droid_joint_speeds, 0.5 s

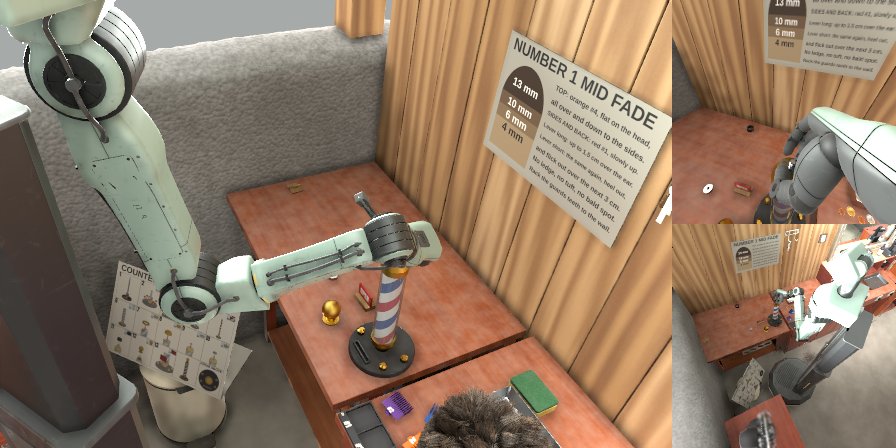R joints 55 5 109 37 -86 -5, 483 -285 1062, 26 42 -87, 84 -54 0, 9, tips 23 37 129, 24 76 131, 8 53 90, -13 48 80. Torso joints 832. Base. Camera -323 -575 1836, 68 37 -64, 51 -86 5

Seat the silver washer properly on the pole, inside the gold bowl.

[0.00, -0.01, 0.00, 0.00, 0.01, 0.00, 0.98, 0.002, 0.009, 0.000, 0.000, -0.010, 0.000, 0.000, 0.000, 0.000, 0.000, 0.000, 0.000, 0.000, 0.000, 0.000, 0.000]
